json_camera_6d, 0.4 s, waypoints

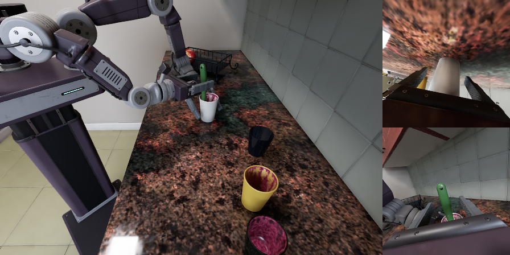R 41 -176 679, 78 -33 53, 63 49 -61, 77. L 78 -69 787, 46 87 -17, 83 -35 44, 109. Camera 478, -1 -78 -62
{"right": {"position": [0.041, -0.176, 0.679], "rotation": [0.053, -0.808, -0.587, 0.625, 0.485, -0.611], "gripper": 0.077}, "left": {"position": [0.078, -0.069, 0.787], "rotation": [-0.318, 0.346, 0.882, 0.827, -0.353, 0.437], "gripper": 0.109}}

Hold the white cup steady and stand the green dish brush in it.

{"right": {"position": [0.000, -0.174, 0.639], "rotation": [0.054, -0.808, -0.587, 0.626, 0.485, -0.610], "gripper": 0.077}, "left": {"position": [0.077, -0.069, 0.787], "rotation": [-0.319, 0.346, 0.882, 0.827, -0.353, 0.437], "gripper": 0.110}}
